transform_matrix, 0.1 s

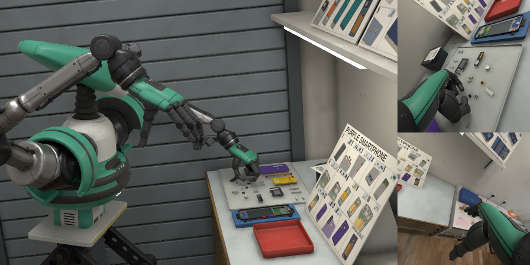R 414 -413 1301, 0 0 -100, 100 0 0, 96, tips 15 -12 123, 21 106 124, 4 106 125, -13 107 122, -28 104 102. L 379 484 875, 1 0 -100, -96 29 -2, 4, tips 17 -33 106, 18 -61 108, 6 -43 74, -10 -40 66, -21 -39 60. Base. Camera 797 -1554 1650, -26 93 -27, 96 25 -9
right matrix: 0.000 1.000 -0.003 0.414 1.000 0.000 0.001 -0.413 0.001 -0.003 -1.000 1.301; gripper: 0.096; thumb: 0.015 -0.012 0.123; index: 0.021 0.106 0.124; middle: 0.004 0.106 0.125; ring: -0.013 0.107 0.122; little: -0.028 0.104 0.102
left matrix: -0.285 -0.958 0.015 0.379 -0.959 0.285 -0.004 0.484 -0.001 -0.015 -1.000 0.875; gripper: 0.004; thumb: 0.017 -0.033 0.106; index: 0.018 -0.061 0.108; middle: 0.006 -0.043 0.074; ring: -0.010 -0.040 0.066; little: -0.021 -0.039 0.060
base: 0.000 0.000 0.000

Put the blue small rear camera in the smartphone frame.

right matrix: 0.000 1.000 -0.003 0.415 1.000 0.000 0.001 -0.413 0.001 -0.003 -1.000 1.301
left matrix: -0.285 -0.958 0.007 0.379 -0.958 0.285 0.001 0.484 -0.003 -0.007 -1.000 0.869; gripper: 0.005; thumb: 0.017 -0.032 0.107; index: 0.019 -0.061 0.108
